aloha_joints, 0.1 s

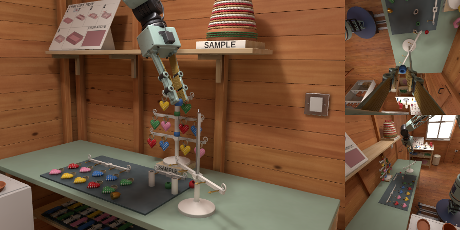R joints -1 28 92 -30 70 117, 770 -153 393, -11 -47 -87, 97 -23 0, 27. Torso joints 158. Base. Camera -80 -737 510, 80 57 -17, 58 -81 1
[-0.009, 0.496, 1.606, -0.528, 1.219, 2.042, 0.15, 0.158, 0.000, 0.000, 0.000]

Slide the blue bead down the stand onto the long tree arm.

[0.028, 0.520, 1.546, -0.541, 1.253, 2.014, 0.08, 0.157, 0.000, 0.000, 0.000]
